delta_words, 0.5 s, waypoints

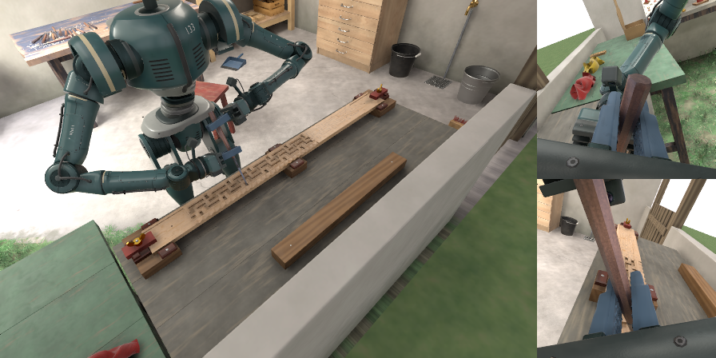R -144 624 730, 78 6 62, 55 -54 -64, 10. L -211 538 746, -71 11 -69, -54 54 65, 14. Base. Camera 1576, -4 73 69, 100 6 0

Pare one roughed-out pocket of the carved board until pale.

R right 2 up 3 away 2 tipaway 0 close 10 L right 2 up 3 away 1 tipaway 0 close 14 B500500500
